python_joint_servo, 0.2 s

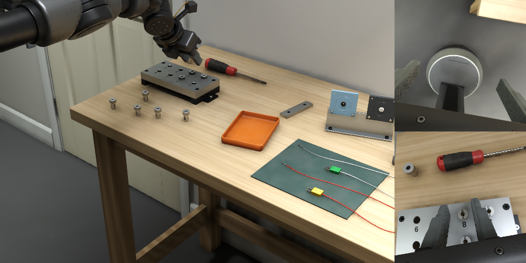R joints 94 1 -124 36 -37 6 130, 847 -133 84, 63 10 -77, 16 -99 0, 31. L joints 134 4 -120 108 -51 34 -166, 455 47 214, 0 0 -100, 0 -100 0, 110. Torso joints 653. Camera -102 -1106 669, 60 61 -51, 70 -71 -2
right.servo_j([1.639, 0.023, -2.168, 0.627, -0.653, 0.105, 2.274])
right.gripper.move(0.031)
left.servo_j([2.334, 0.069, -2.093, 1.888, -0.898, 0.590, -2.894])
left.gripper.move(0.110)
torso.move(0.653)

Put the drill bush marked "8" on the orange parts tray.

right.servo_j([1.610, 0.014, -2.170, 0.601, -0.636, 0.101, 2.264])
right.gripper.move(0.029)
